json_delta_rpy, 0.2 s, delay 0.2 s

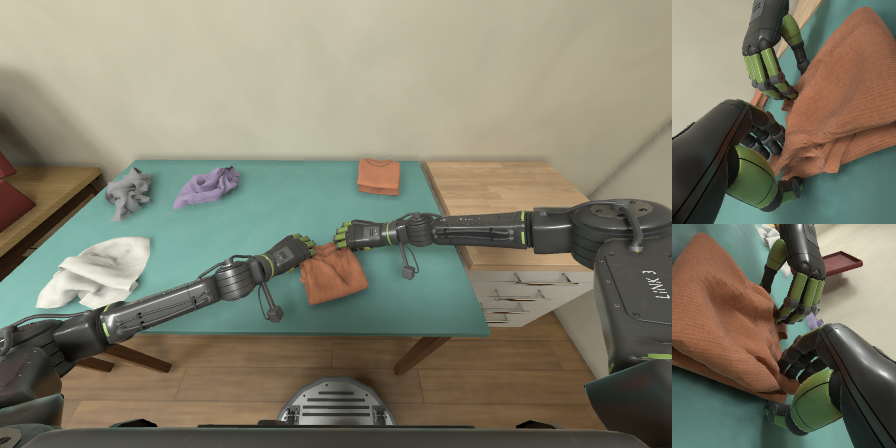R 497 -33 824, 35 36 -87, -6 93 36, 34, tips 14 23 124, 21 72 125, 4 71 125, -12 71 121, -28 74 110. L 455 96 824, 49 -8 -87, -51 78 -36, 33, tips 15 -23 124, 21 -71 125, 4 -71 125, -13 -72 122, -28 -74 109. Base. Head 0 48. Camera 101 0 1368, 67 0 -74, 0 -100 0

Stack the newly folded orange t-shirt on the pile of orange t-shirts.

{"right": {"position": {"x": 0.2, "y": 0.1, "z": -0.4}, "grip": 0.38, "thumb": {"thumb_x": 1.5, "thumb_y": -1.3, "thumb_z": 0.2}}, "left": {"position": {"x": 0.2, "y": 0.1, "z": -0.4}, "grip": 0.39, "thumb": {"thumb_x": 1.1, "thumb_y": 1.3, "thumb_z": 0.8}}}
